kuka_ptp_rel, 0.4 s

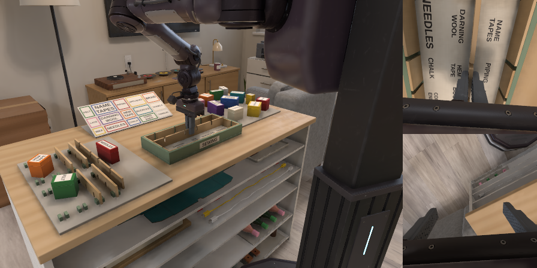R joints 92 80 -99 112 -84 -2 123, 393 -379 167, 0 0 -100, 0 100 0, 110. L joints 88 45 -119 98 -60 -5 76, 452 229 41, 0 0 -100, 91 42 0, 5. Torso joints 765. Base. Camera -489 490 467, 87 -28 -41, -31 -95 0

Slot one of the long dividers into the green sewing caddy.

L: PTP_REL {A1 -0.81, A2 -0.40, A3 -0.13, A4 -0.80, A5 0.68, A6 -0.24, A7 -0.35}
L: GRIP(0.2)
